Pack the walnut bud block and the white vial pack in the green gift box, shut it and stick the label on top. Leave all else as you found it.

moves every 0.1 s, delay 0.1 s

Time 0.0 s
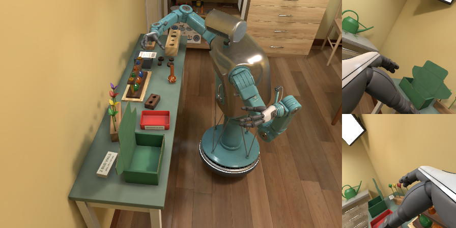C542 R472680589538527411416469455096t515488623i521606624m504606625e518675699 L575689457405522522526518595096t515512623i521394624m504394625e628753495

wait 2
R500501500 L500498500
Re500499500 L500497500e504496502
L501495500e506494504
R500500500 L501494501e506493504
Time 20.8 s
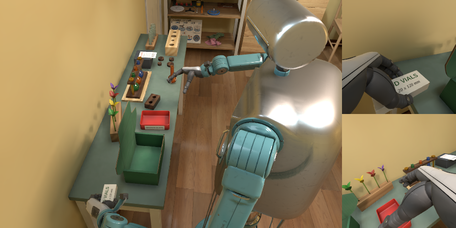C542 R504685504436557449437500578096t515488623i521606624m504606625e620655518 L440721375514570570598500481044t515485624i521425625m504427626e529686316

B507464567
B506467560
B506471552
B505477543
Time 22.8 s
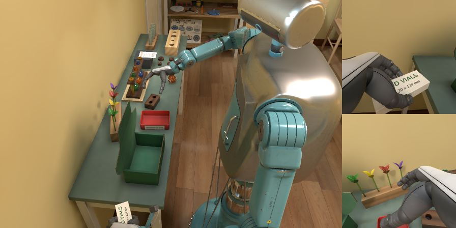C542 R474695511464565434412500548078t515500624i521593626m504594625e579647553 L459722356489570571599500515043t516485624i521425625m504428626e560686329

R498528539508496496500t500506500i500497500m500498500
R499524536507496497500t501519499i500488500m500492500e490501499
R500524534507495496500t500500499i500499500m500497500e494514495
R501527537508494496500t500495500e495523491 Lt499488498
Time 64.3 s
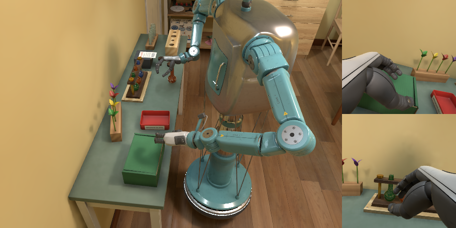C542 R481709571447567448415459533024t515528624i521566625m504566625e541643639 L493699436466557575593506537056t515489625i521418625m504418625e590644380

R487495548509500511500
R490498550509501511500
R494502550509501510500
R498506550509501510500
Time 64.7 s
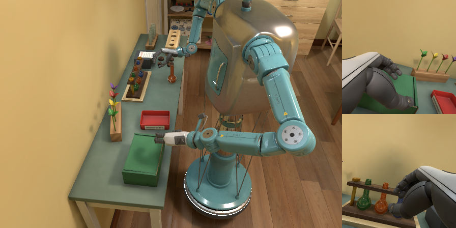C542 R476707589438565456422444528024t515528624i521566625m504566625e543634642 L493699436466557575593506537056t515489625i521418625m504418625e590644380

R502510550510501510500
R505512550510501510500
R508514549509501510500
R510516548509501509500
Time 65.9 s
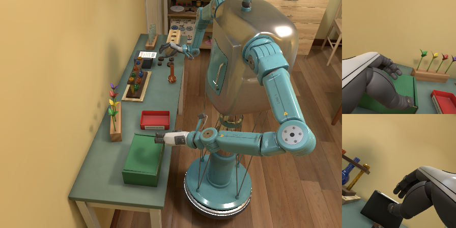C542 R481722644416551480447415504024t515528624i521566625m504566625e546653636 L493699436466557575593506537056t515489625i521418625m504418625e590644380

hold
R491500501
R481501502
R477502502
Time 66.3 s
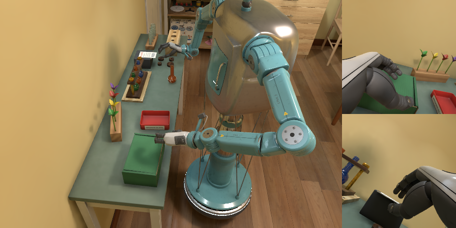C542 R478722644416551481447415504024t515528624i521566625m504566625e545654635 L493699436466557575593506537056t515489625i521418625m504418625e590644380

R479502502
R483501501
R487501501
R492501501
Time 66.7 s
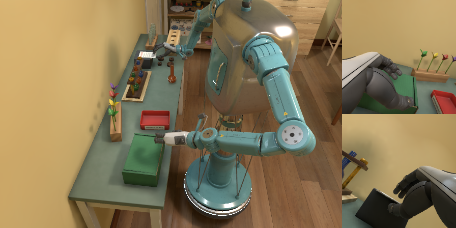C542 R471722645416551481447415504024t515528624i521566625m504566625e542657633 L493699436466557575593506537056t515489625i521418625m504418625e590644380

hold
hold
Rt500502500i500498500m500497500
Rt500504500i500496500m500495500
Ri500496500
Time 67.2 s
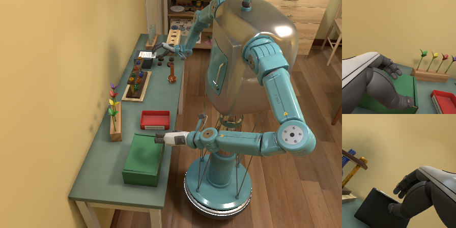C542 R469723645416551481447415505023t515528624i521566625m504566625e541658632 L493699436466557575593506537056t515489625i521418625m504418625e590644380

Rt500504500i500496500m500495500
Rt500503500i500496500m500495500
Rt500503500i500496500m500495500
Rt500503500i500495500m500495500
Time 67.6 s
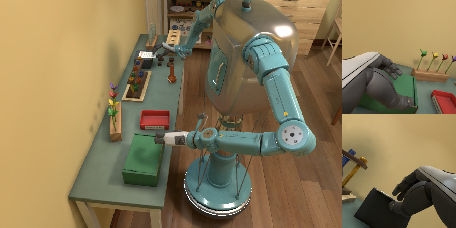C542 R469723645416551481447415505011t515533624i521560625m504559625e541658632 L493699436466557575593506537056t515489625i521418625m504418625e590644380

Rt500503500i500495500m500495500
Rt500503500i500495500m500495500
Rt500504500i500495500m500500499
Ri500495500
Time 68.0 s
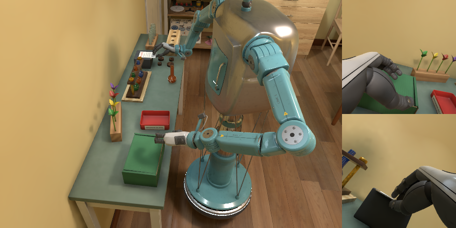C542 R469722645416551481447415504005t515535624i522554626m504555626e541657632 L493699436466557575593506537056t515489625i521418625m504418625e590644380

hold
Rt500505498i499497498m500495499
Rt501511496i499493496m500494498
Rt501516494i499491495m500492498
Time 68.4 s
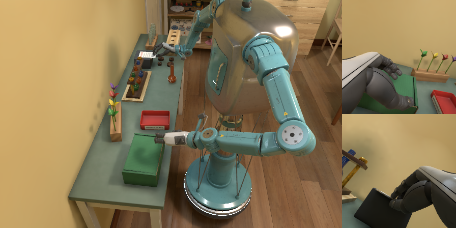C542 R469722645416551481447415504002t515536624i521552626m504555625e542657632 L493699436466557575593506537056t515489625i521418625m504418625e590644380

Rt501512496i499493497m500494498
Rt501512496i499492497m500493498
Rt501512496m500493497
Ri499491496
R499501500
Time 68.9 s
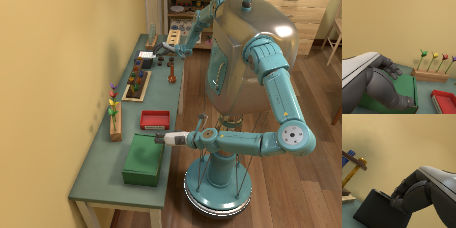C542 R469722645416551481448415504000t515539624i521551625m504555626e542657632 L493699436466557575593506537056t515489625i521418625m504418625e590644380

R498493500m501493497
R496483500
R494472500
R494464501
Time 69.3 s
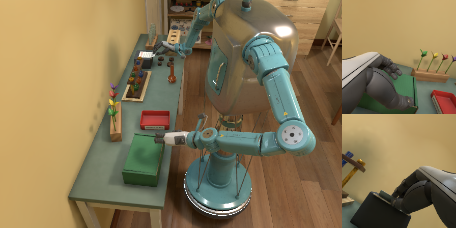C542 R468720645416551481447415504000t515540623i521550624m504552625e542653635 L493699436466557575593506537056t515489625i521418625m504418625e590644380

R492457501
R490455499
R486459487500499502500
R483466474500499503500
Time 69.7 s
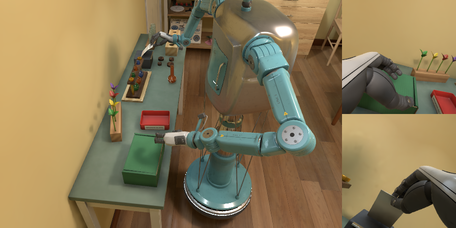C542 R464701645416551481447415505000t515540623i521550624m504551624e543635642 L493699436466557575593506537056t515489625i521418625m504418625e590644380

R481475462500499504500
R481483454500498505500
R483487449500498505500t502512496
R487488448499498504500
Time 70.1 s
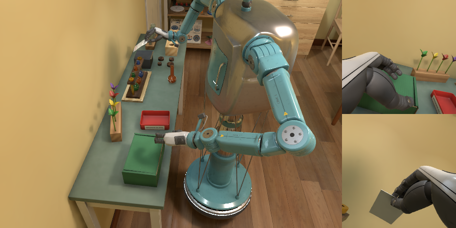C542 R457690630414547480452413504000t515540623i521550624m504551624e543628643 L493699436466557575593506537056t515489625i521418625m504418625e590644380

R491488447499498504500
R494490446500498503500
R497491446500498502500
R499492446500497502500
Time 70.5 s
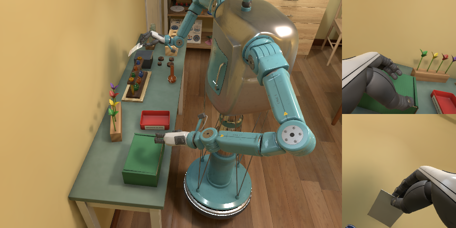C542 R453685607412542478456410503000t515540623i521551625m504552625e541632642 L493699436466557575593506537056t515489625i521418625m504418625e590644380

R502493446500496502500
R504494445499496502500e488518492
R506495445499496501500e489520491
R506495445500496500500e489522489
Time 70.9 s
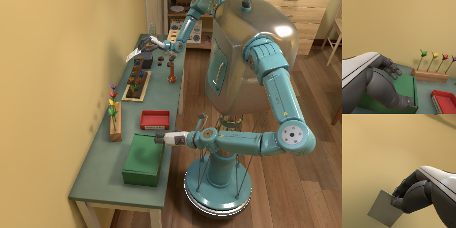C542 R453682583412540474459409502000t515540623i521551625m504552625e537639639 L493699436466557575593506537056t515489625i521418625m504418625e590644380

R508497446500496500500
R508498446500495500500
R509500446500495499500
R509501446500496498500
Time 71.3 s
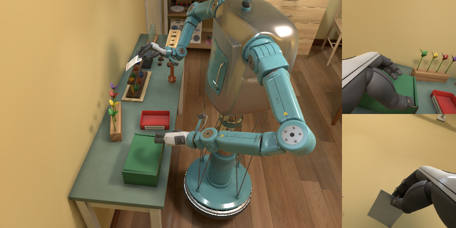C542 R457680559413540469459409499000t515540623i521551625m504552625e533650633 L493699436466557575593506537056t515489625i521418625m504418625e590644380

R510502446501496498500
R510504446501496497500e486528472
R510507447501496496500
R510509447501496495500
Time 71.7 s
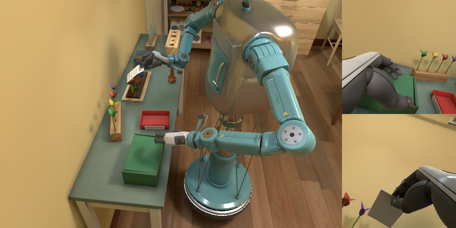C542 R461681536417543465456410496000t515540623i521551625m504552625e528663622 L493699436466557575593506537056t515489625i521418625m504418625e590644380

R511509447501496495500
R511510450501497495500
R509509460501498496500
R506507472501498497500e494510477
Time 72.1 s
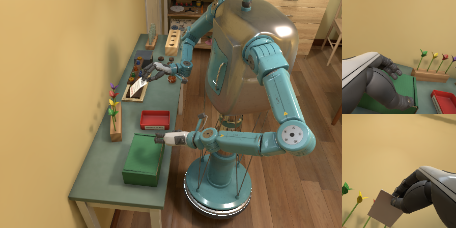C542 R466685513422549462450414493000t515540623i521551625m504552625e524675606 L493699436466557575593506537056t515489625i521418625m504418625e590644380

R503503486
hold
hold
R500500500
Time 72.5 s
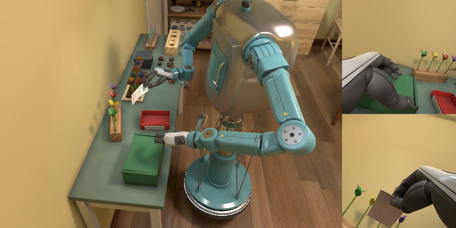C542 R468687506423551461448415491000t515540623i521551625m504552625e522677600 L493699436466557575593506537056t515489625i521418625m504418625e590644380

B500501500
B500506497
B500514493
B500525489
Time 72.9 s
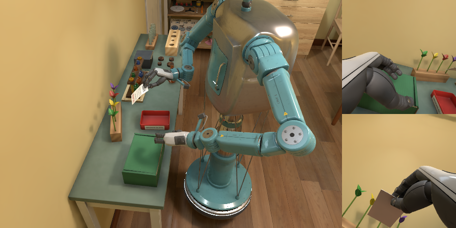C542 R468687505423551461448415491000t515540623i521551625m504552625e523677599 L493699436466557575593506537056t515489625i521418625m504418625e590644379

Rt502511496i499490496m500497499 B500535485
B500543480
B500550477
B500556474
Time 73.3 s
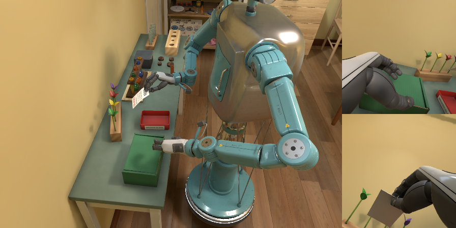C542 R470687496422551464448415494000t515540623i521551625m504552625e529677587 L492699425470557576594506533056t515489625i521418625m504418625e586644365

B500561472
B500564470
B501565470
B501565470
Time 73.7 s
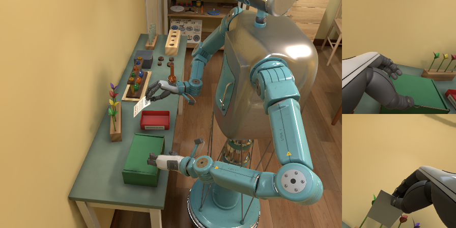C542 R473687481419551470447415497000t515540623i521550625m504552625e540677565 L489699409476557578596506526056t515489625i521418625m504418625e577644338

B500563471
B500560473
B500555475
B500548477
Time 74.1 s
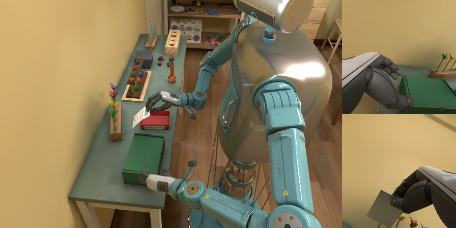C542 R475687460417551479447415503000t515540623i521550625m504552625e549677540 L483699386484557580599506516056t515489625i521418625m504418625e566644310

B500540481
B500532485
B500523490
B500513494
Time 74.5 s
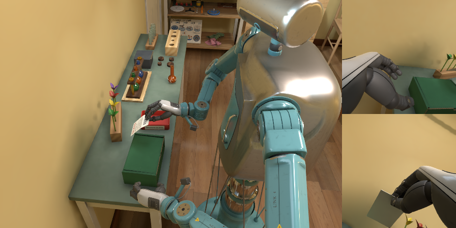C542 R475687448416551484447415506000t515540623i521550625m504552625e554677523 L479699374489557581599506509056t515489625i521418625m504418625e556644293

hold
hold
hold
hold
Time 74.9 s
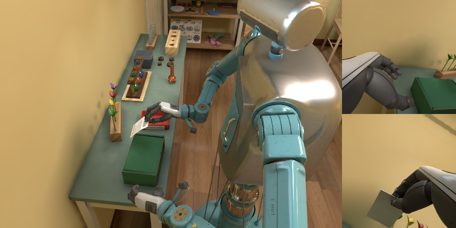C542 R474687446415551485448415507000t515540623i521550625m504552625e555677520 L478699372490557581599506508056t515489625i521418625m504418625e555644290

hold
hold
hold
R499504492 L496504511501500499500t500496500i500505501m500505500
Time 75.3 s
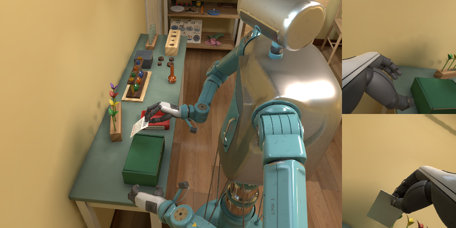C542 R474687446415551485448415507000t515540623i521550625m504552625e555677520 L478699372490557581599506508056t515489625i521418625m504418625e555644290

R498510482 L492508523502500498500t500490500i500510501m500510500
R497515474 L487510533502501497500t500488500i500512500m500512500
R497516470 L484511540502501495500t500489500i500513500m500512500
R498515473500499500500 L482511545502501494500t500489500i500513500m500513500
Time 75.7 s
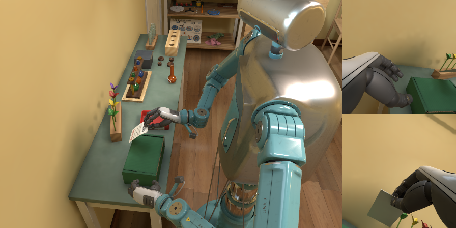C542 R474691439415551485448415507000t515540623i521550625m504552625e553681513 L475702380492555583600503508039t515481625i521427626m504426626e547649293

R498512479 L480511549501502492500t500490500i500506500m500506500
R499507487 L478509551500503491500t500496500i500505500m500506500
R500503495 L478507550499503491500t500496500
L482505542499502493500t500498499i500504499m500502499
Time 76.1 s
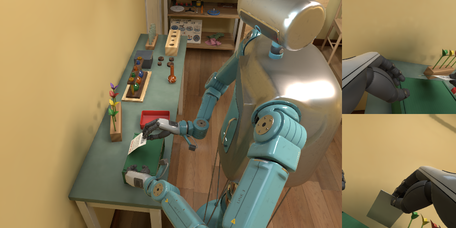C542 R473696430415551484448415506000t515540623i521550625m504552625e552684504 L466707401500554584599491505018t515470625i521438626m504437626e528655305

Rm500496498 L486503531499501495500t500499500i500501500
L492501517499501496500t500498500
L497500506
hold
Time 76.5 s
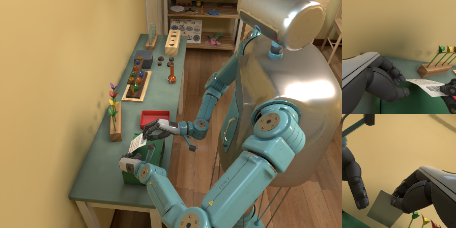C542 R473696430415551484448415506000t515540623i521550625m504552625e552684504 L460708415507554584598483503014t515468625i521440626m504439625e516655316

hold
R502508500
R504516500
R508521499e503503497
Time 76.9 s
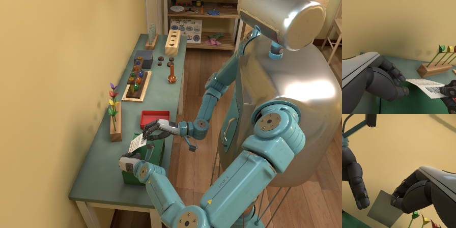C542 R473696430415551484448415506000t515540623i521550625m504552625e552684504 L460708415507555583598482503013t515467625i521439626m504439625e515654316

R511523498500500501500
R511523498
R511522498500500501500 L500500502
R510519499500500502500 L502501511
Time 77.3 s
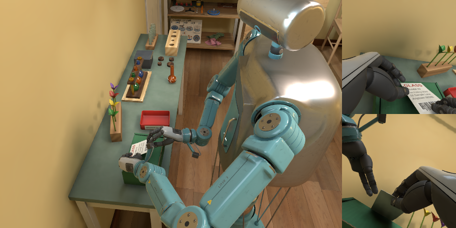C542 R477707429415550484449414506000t515540623i521550625m504552625e555686502 L460708415507555583598482503013t515467625i521439626m504439625e515654316

R507515499 L505502521
R504509500 L507506526
L508510527
L506514518
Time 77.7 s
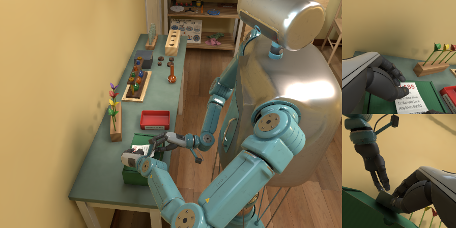C542 R481713429414548484450413506000t515540623i521550625m504552625e557688500 L462709422508555583598482503013t515467625i521439626m504439625e514659321

L503517507
L502517501
L501514500
Lm500500501
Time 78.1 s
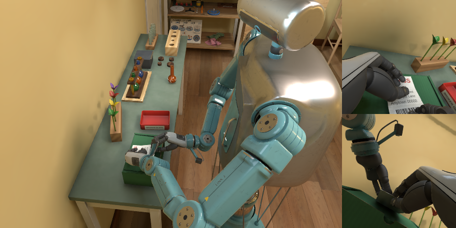C542 R481713429414549484450414506000t515540623i521550625m504552625e557688500 L464716427508555583598482503012t515467625i521440626m504439624e516665326

Rt501508497i500492496m500497498
Rt500503499i500497499m500499499 L502506500
Rt500499500i500501500m500501500 Lm499497503
Rt500499500i499502500m500502500 Lm499496503
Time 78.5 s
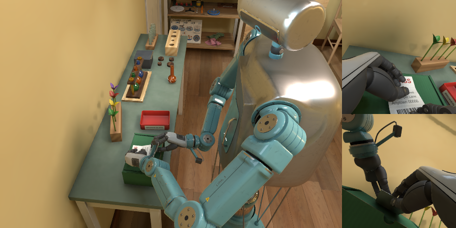C542 R481713429414549484450414506000t515540623i521550625m504552625e557688500 L463716427507554584599483503011t515467625i521440626m505442624e516665326

Rt500498500i499502500m500502500
Rt500497500i500503500m500503500 Lm499495503
Rt500493500i500507500m500508500 Lm498494503
Rt500491500i500508500
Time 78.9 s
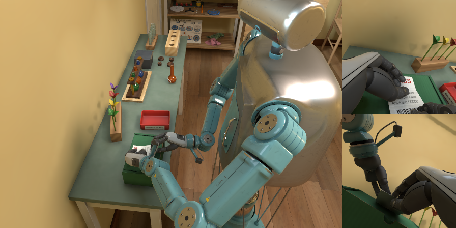C542 R481713429414549484450414506001t515538623i520553625m504554625e557688500 L463716427507554584599484503011t515467625i521440626m505442624e516665326

Rt500491501m500506501 Lm498493503
Rt500493501i500504501
R499500500500500499500
R498501501499500492500t501498501 Lm499492504
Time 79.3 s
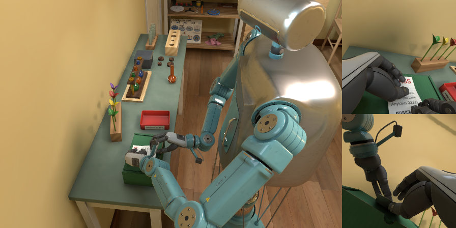C542 R481713429414549484450414506018t515528624i520561625m504562625e557688500 L463716427507554584599484503011t515467625i521440626m504442624e516665326

R497501501498500485500
R497500501498500483500t501500500e498497507 Lm499491504
R498501500498500483500t501501500
R497501500498500483500t501502500
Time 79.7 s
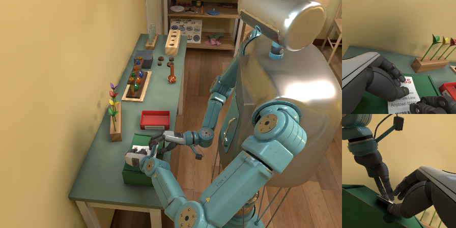C542 R480714429424562483436424508021t515526625i521562626m504562626e557687503 L464716427507554584599484503011t515467625i521440626m504441625e516665326

R499501500497500483500t501502500 Lm498490504
R501500500498500485500t501502500
R503501499498500487500t501501500
R506501499 Lm498489504
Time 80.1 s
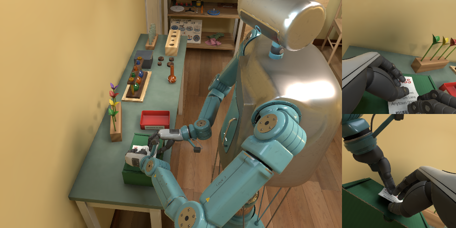C542 R481715429441578481420441510017t515530625i521562626m504562626e556686504 L464716427507554584599484503011t515467625i521440626m504442625e516665326

R506501500500500498500t500501500 L501507500
R506501500t499502500
R507501499500500502500
R508500499500500504500 Lm498489504
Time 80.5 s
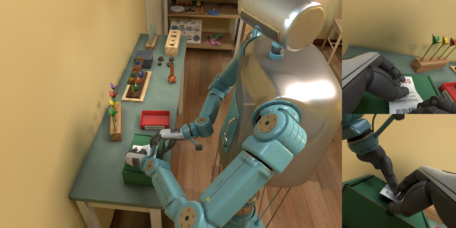C542 R483715428446582480416447510017t516530625i521562626m504562626e556686505 L464716427507554584599484503012t515467625i521440626m504441625e516665326

R509500499501500504500
Lm499488504
R501500500500500501500
hold
